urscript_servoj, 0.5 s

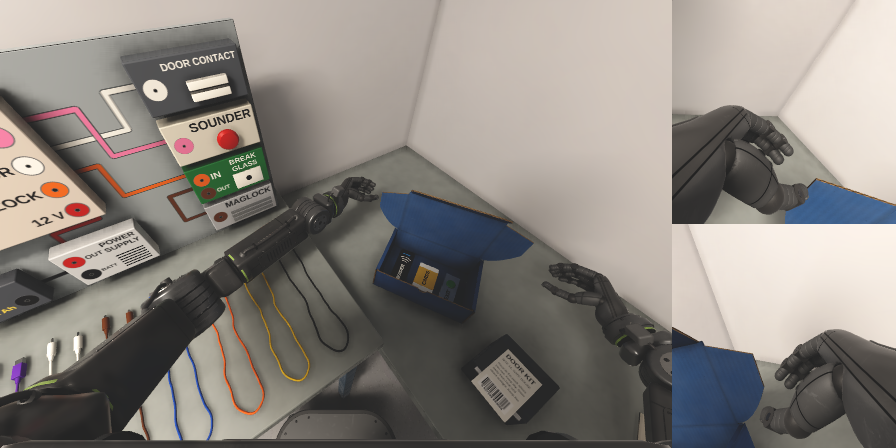R joints -29 24 43 107 97 -41 -2, 393 -456 177, 65 61 -46, 75 -61 25, 29, tips 13 19 104, 17 60 105, 3 60 105, -10 61 102, -23 62 92. L joints 45 11 -57 68 46 -11 76, 642 -100 191, 13 -95 -27, -99 -13 0, 30, tips 13 -18 104, 18 -61 106, 4 -60 105, -10 -61 103, -23 -62 91. Torso joints 800. Base. Head 0 50. Camera 130 -2 666, 64 0 -77, 0 -100 0
servoj([-0.5108, 0.4154, 0.7542, 1.8719, 1.6994, -0.7108, -0.0332]) # right
rq_move(165) # right
set_thumb([0.013, 0.019, 0.104]) # right
set_index([0.017, 0.060, 0.105]) # right
set_middle([0.003, 0.060, 0.105]) # right
set_ring([-0.010, 0.061, 0.102]) # right
set_little([-0.023, 0.062, 0.092]) # right
servoj([0.7844, 0.1968, -1.0005, 1.1823, 0.7978, -0.1974, 1.3319]) # left
rq_move(161) # left
set_thumb([0.013, -0.018, 0.104]) # left
set_index([0.018, -0.061, 0.106]) # left
set_middle([0.004, -0.060, 0.105]) # left
set_ring([-0.010, -0.061, 0.103]) # left
set_little([-0.023, -0.062, 0.091]) # left
set_torso([0.800])
set_base([0.000, 0.000, 0.0000])
set_head([-0.0004, 0.8718])

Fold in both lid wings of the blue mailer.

servoj([-0.3847, 0.3886, 0.6374, 1.9011, 1.2028, -0.5122, 0.7068]) # right
rq_move(164) # right
servoj([0.7815, 0.1943, -0.9951, 1.1797, 0.7921, -0.2016, 1.3319]) # left
set_thumb([0.013, -0.018, 0.105]) # left
set_base([0.000, 0.000, 0.0001])
